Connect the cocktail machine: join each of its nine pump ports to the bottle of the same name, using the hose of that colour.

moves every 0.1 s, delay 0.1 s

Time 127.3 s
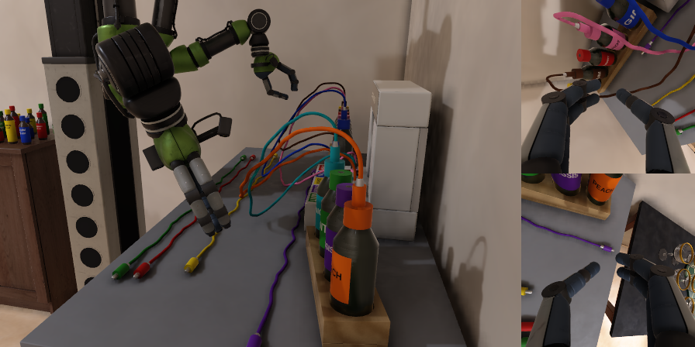C516 R485553379545583468514458410022t500480646i512519647m488519646e432507462 L525528591566574511430567476022t500520646i512481646m488481646e419504578

R502517489497486509500 L500531571513505511500
R503517490497486509500 L499537566511507514500
R504516490497486509500 L500542560508509516500
R505516491498486508500 L505547550506511518500
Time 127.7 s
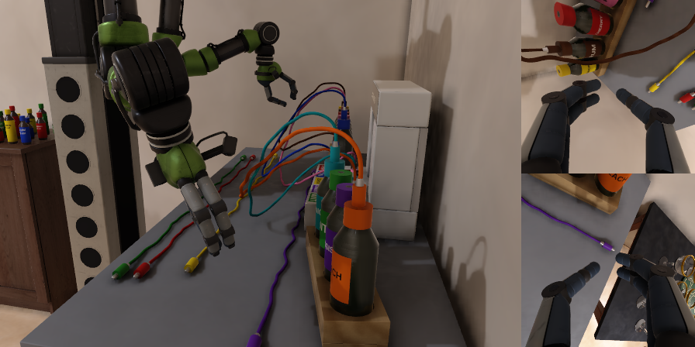C516 R486559376542587472531457415022t500480646i512519647m488519646e435506457 L525538612558579518421561489022t500520646i512481646m488481646e427506576

R505515491498485508500 L509549541503512519500
R505515492498485509500 L514550529502513520500
R506514492498485509500 L517549520500513520500
R507514492498486509500 L520547511500513519500
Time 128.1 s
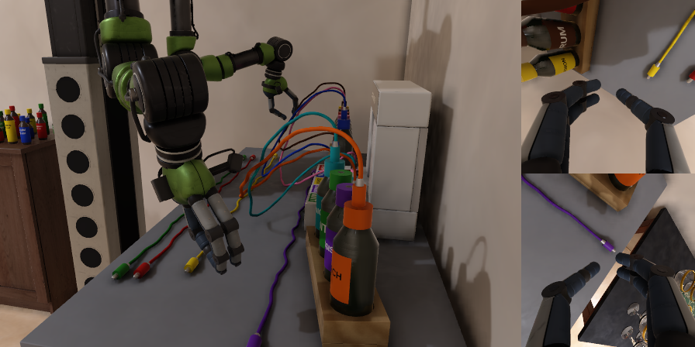C516 R487564373538590476548459422022t500480646i512519647m488519646e438505451 L528553624544589515410544501022t500520646i512481646m488481646e440507579

R507514492498486509500 L522545505499512518500
R507514493498486509500 L523542500500511517500
R508514494499485509500 L523539496500510515500
R508513494499485509500 L521536489500509513500
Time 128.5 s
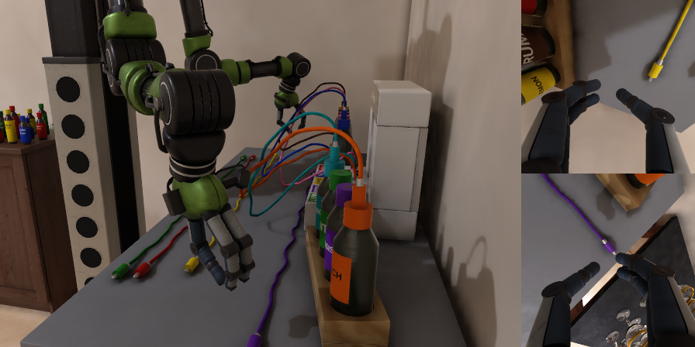C516 R490569371532592480563463431022t500480646i512519647m488519646e442503446 L534567626527596509404526513022t500520646i512481646m488481646e454507585

R509513494499485508500 L519533480500508511500
R508512494498486508500 L514529468500506508500
R508512494498486508500 L510524457500505504500
R508511494498486509500 L505518447500503500500
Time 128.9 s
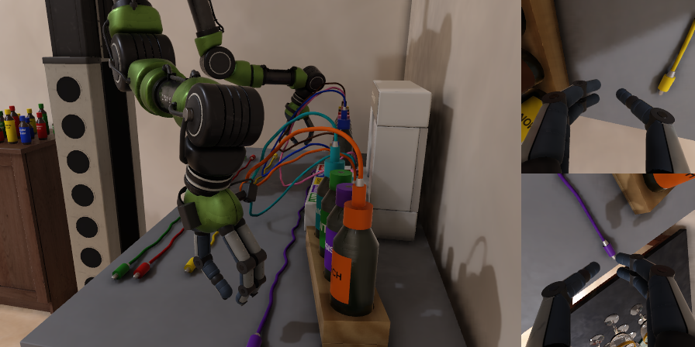C516 R493573369527595483576468443022t500480646i512519647m488519646e446501441 L540578619516598508403514521022t500520646i512481646m488481646e466505588

R508511495499486509500 L501513440499502498500
R508511495499485509500 L497509437498501495500
R508511496499485509500 L495506436498501494500
R507510496499485509500 L493505436498501493500
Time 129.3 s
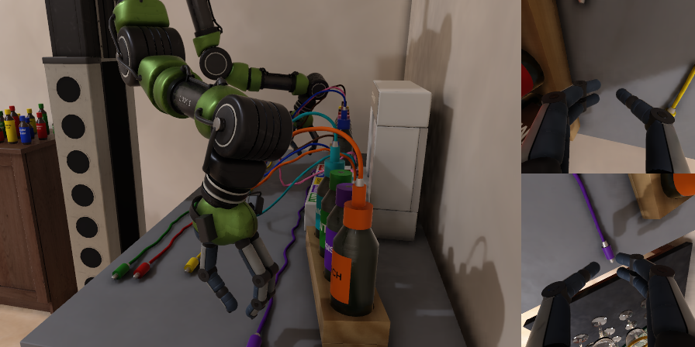C516 R495577367520597486586476455022t500480646i512519647m488519646e451498437 L541582601519598507404517523022t500520646i512481646m488481646e465505584

R507509497499486508500 L493504437498501493500
R506509498499487508500 L494504442498500494500
R505508498499488507500 L495503448498500494500
R504506498499490506500 L495503458498500495500
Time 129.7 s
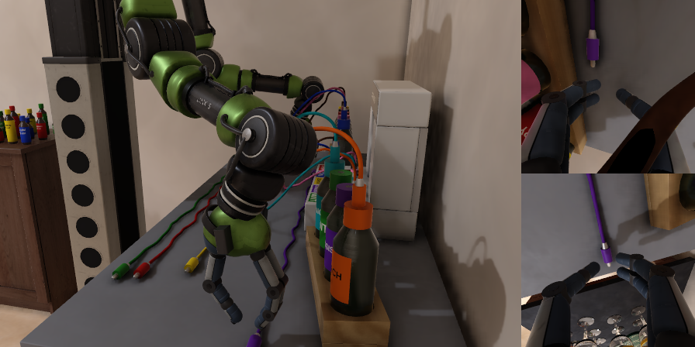C516 R497580366513598487594483469022t500480646i512519647m488519646e457495434 L540583582525597506406523523022t500520646i512481646m488481646e458506580

R502504499499492504500 L496502468
R502502500 L497501480
hold
hold
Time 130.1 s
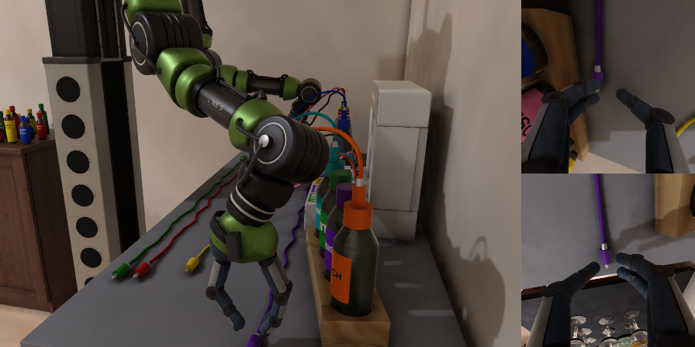C516 R498582365510599487596487477022t500480646i512519647m488519646e460493432 L539584572529596505407527523022t500520646i512481646m488481646e456507579

hold
L499500500
hold
hold
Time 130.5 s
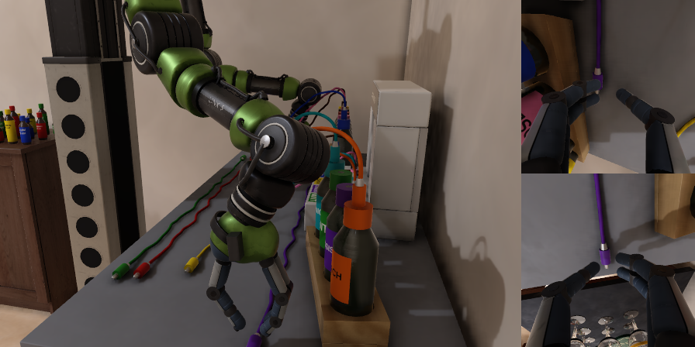C516 R498582365510599487597487477022t500480646i512519647m488519646e460493431 L539584571529596504407527523022t500520646i512481646m488481646e456507579

hold
hold
hold
hold
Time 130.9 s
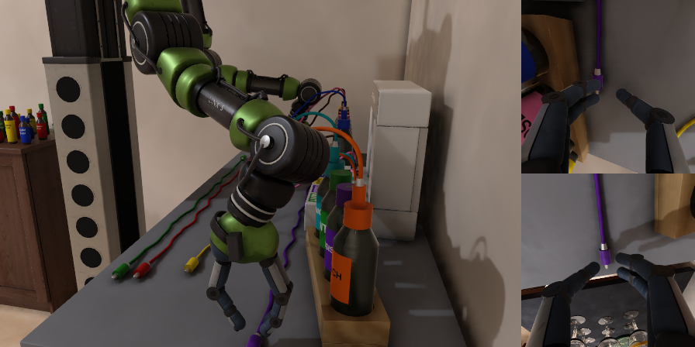C516 R498582365510599487597487477022t500480646i512519647m488519646e460493431 L539584571529596504407527523022t500520646i512481646m488481646e456507579

hold
hold
Lt500494500i500494500m500493500
Lt500476493i500481501m500481501
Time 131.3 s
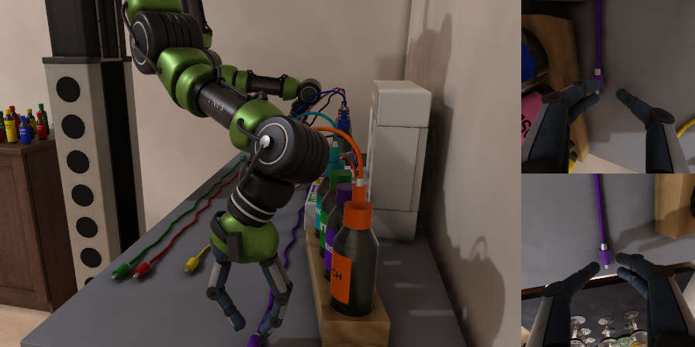C516 R498582365510599487597487477022t500480646i512519647m488519646e460493431 L539584571529596504407527523022t500520646i512481646m488481646e456507579

Li500481501m500481501
Li500481500m500483500
hold
hold
